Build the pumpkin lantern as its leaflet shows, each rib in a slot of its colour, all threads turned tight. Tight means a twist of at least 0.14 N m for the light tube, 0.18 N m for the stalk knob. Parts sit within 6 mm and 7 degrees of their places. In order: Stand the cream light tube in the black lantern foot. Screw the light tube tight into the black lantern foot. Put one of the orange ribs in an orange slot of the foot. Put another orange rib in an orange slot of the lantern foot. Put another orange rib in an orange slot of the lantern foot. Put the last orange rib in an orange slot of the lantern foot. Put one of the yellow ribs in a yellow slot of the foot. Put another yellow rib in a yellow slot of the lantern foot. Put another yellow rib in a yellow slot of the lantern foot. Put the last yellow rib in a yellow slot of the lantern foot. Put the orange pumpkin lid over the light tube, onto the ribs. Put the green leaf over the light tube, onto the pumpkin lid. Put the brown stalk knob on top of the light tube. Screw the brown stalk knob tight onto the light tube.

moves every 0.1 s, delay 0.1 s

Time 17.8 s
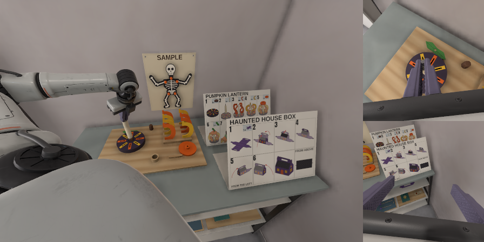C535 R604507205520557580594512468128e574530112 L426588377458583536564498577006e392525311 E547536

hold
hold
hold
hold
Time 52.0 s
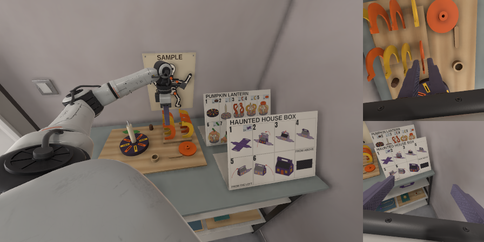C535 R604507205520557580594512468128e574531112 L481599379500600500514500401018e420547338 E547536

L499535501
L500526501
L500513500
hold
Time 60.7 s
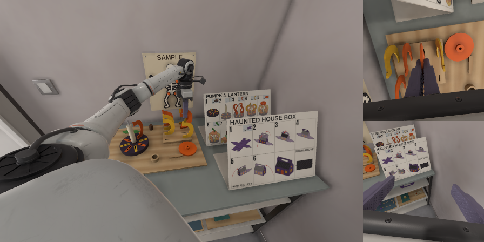C535 R604507205520557580594512468128e574531112 L505590394501600501515501401004e452544346 E547536

L478456487500513501500e478471498
L464478478499521500500e457488494
L455501471499527500500e443503489
L451514469499529500500
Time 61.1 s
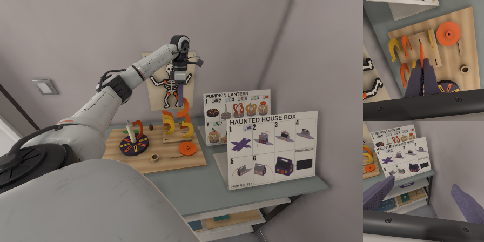C535 R604507205520557580594512468128e574531112 L494575387501600502491502400004e435538344 E547536

L451516469499529500500
L452516468498530501500
L452516468499530501500
L452516469499530500500
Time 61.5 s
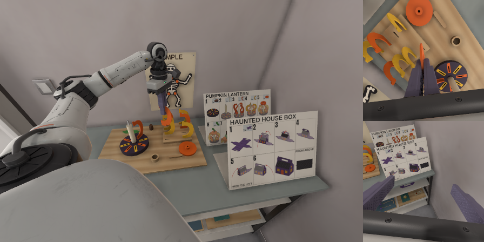C535 R604507205520557580594512468128e574531112 L475581375501600501454501411004e416539336 E547536

L451516469499530500500
L451516469499529500500
L452516469499529501500e462492452
L452515469499529501500e467494449
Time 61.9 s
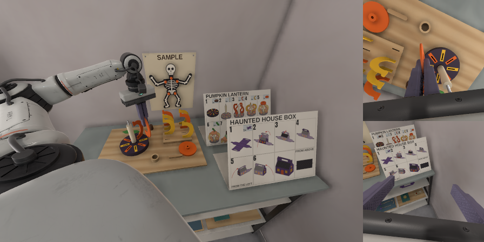C535 R604507205520557580594512468128e574531112 L451589360501600501417501444004e391534312 E547536

L452515469499530500500e472496447
L451515470500531500500e476497443
L455515476500533500500e483498450
L473512502500536501500e496501486
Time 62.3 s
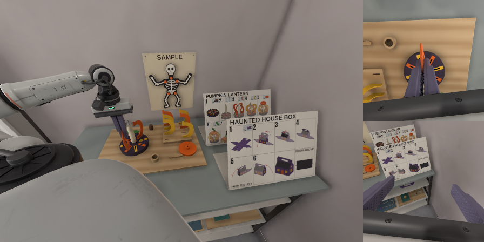C535 R604507205520557580594512468128e574531112 L431596347501600500401501486004e380533288 E547536

L494509529500537501500e507504523
L505513535499528501500
L507518526500517501500
L504512513
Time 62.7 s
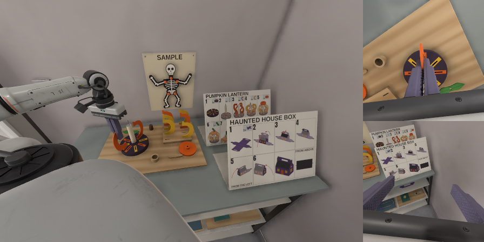C536 R604507205520557580594512468128e574531112 L427600355501600499404501529004e382534295 E547536

hold
L501500501501500500500
hold
hold
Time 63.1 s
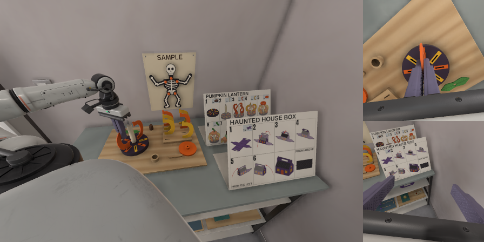C535 R604507205520557580594512468128e574531112 L428603359500600500406500535004e384534299 E547536

L500501500
L500502500
L500504500499501500500
L500505500
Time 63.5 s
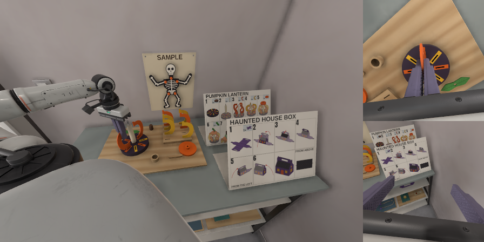C535 R604507205520557580594512468128e574531112 L428604359500600499407500536004e384534299 E547536

L500506500500500500500
L500506500
L500506500
L500506500
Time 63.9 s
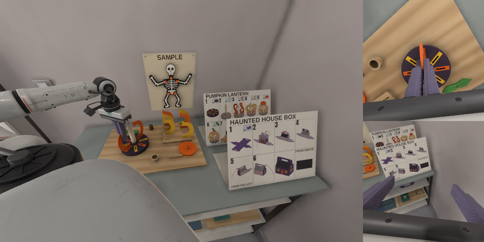C535 R604507205520557580594512468128e574531112 L429607359500600499407500536004e384534299 E547536

L500505500
hold
hold
L500502501
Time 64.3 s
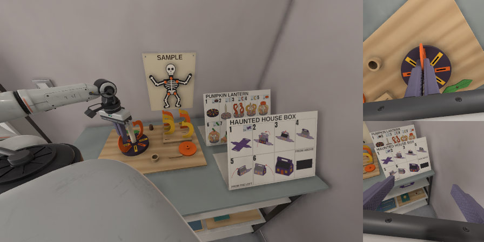C535 R604507205520557580594512468128e574531112 L428608359500600500407500536004e384534299 E547536

hold
L500500500
hold
hold
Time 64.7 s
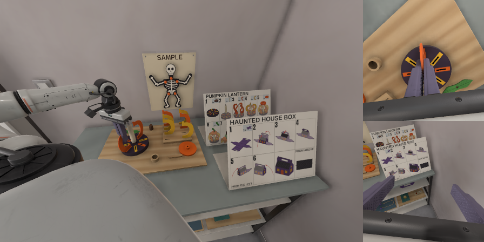C535 R604507205520557580594512468128e574531112 L428608359500600500407500536004e384534299 E547536

hold
L500500500500500500515
hold
hold
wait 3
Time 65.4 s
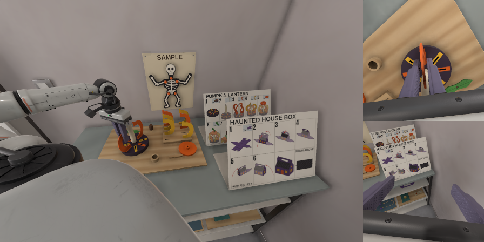C535 R604507205520557580594512468128e574531112 L428608359500600499407500536019e384534299 E547536

L500499500
L500482501
L500459501500499500500
L501446500500492500500
L503445501500483500500e504501509
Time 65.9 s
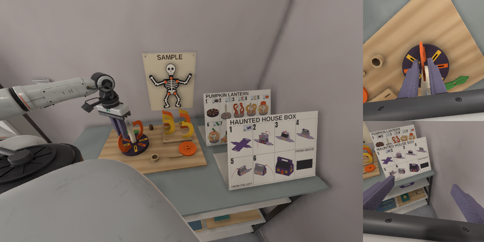C535 R604507205520557580594512468128e574531112 L428596359500600500406500534019e384533299 E547536

L517461510500474500500e512503525
L535481521499467500500
L546495528499465500500
L549501530500466500500
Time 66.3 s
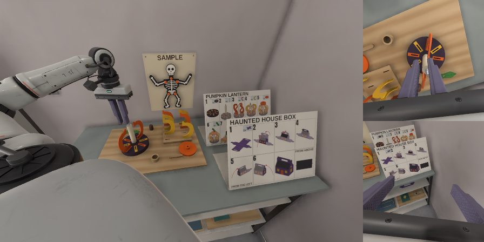C535 R604507205520557580594512468128e574531112 L439582365500600500400500493019e392534314 E547536

L548503530500467500500
L548503530500467500500
L548504530501467500500
L548504530501467500500
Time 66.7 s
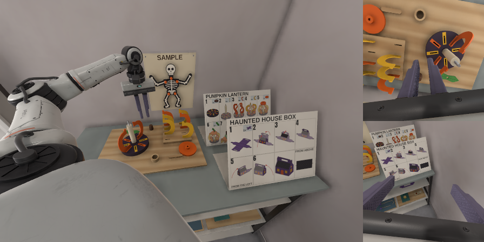C535 R604507205520557580594512468128e574531112 L457583376500600499413499451019e405538328 E547536

L548503530501467500500
L548502530501467500500
L548503531501467500500e553500521
L548503531502468500500
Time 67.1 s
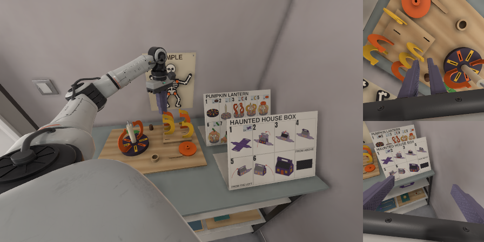C535 R604507205520557580594512468128e574531112 L478585389500600499446499416019e427542341 E547536

L547502531502468500500
L546503530502468500500
L534514523502472500500
L518528513502477500500
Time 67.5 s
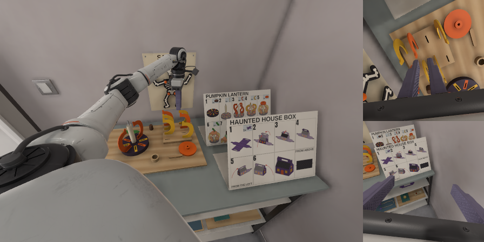C535 R604507205520557580594512468128e574531112 L501587403500600499497499400019e458539346 E547536

L505526507501486500500
L500512503501494499500
hold
hold
